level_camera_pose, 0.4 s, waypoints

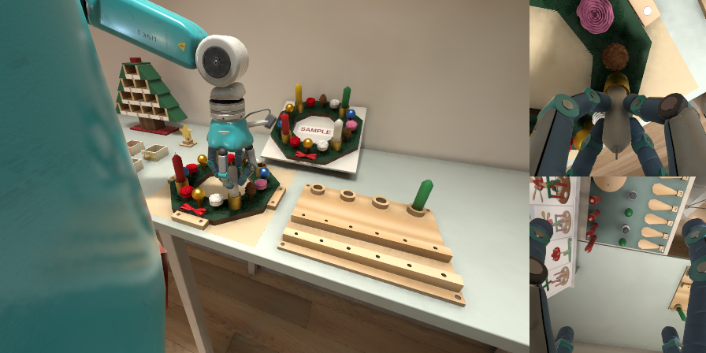R 512 -92 -59, 0 100 0, -55 0 83, 126, tips 0 -73 123, 72 0 123, 0 72 123, -72 0 123. L -64 239 389, -1 100 0, 97 1 -24, 19, tips 0 16 123, 17 0 123, 0 -16 123, -15 0 124. Base. Head 57 31. Camera 315, 0 51 86, 100 0 0
R628477235500600500445500583126t500500500i500500500m500500500r500500500 L484560347499600500597501476019t500500500i500500500m500500500r500500500 B500500500 E500500

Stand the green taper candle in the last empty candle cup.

L486549347499600500597501476030t500506500i505500500m500495500r493500500
